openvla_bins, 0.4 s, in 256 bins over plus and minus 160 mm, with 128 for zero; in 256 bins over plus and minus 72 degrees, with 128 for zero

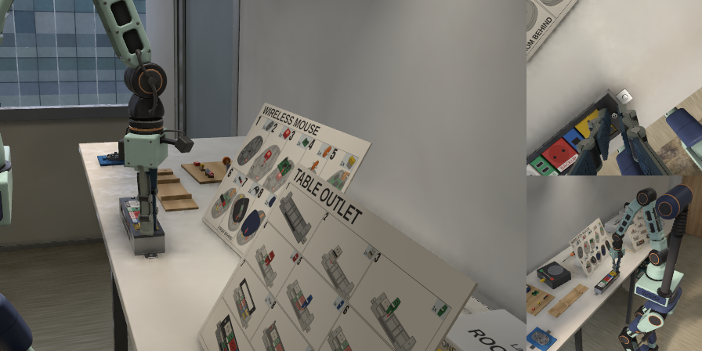R -225 92 1252, -3 96 27, -10 27 -96, 15. Base. Camera 502, 3 -96 -27

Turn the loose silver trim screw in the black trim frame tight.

128 127 128 128 136 130 0 128 128 128
